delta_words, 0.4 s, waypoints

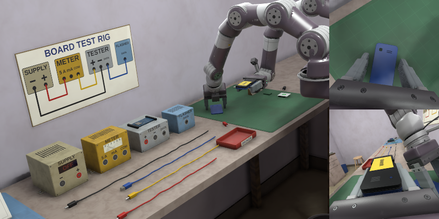R 276 586 1803, -58 -1 -82, -82 0 58, 53. L 146 668 1861, 2 86 51, 100 0 -4, 68. Base. Camera 686, -4 33 94, 99 12 0

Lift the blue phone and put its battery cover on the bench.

R right 0 close 10 L right 2 up 8 tipaway 0 open 1 B500500500
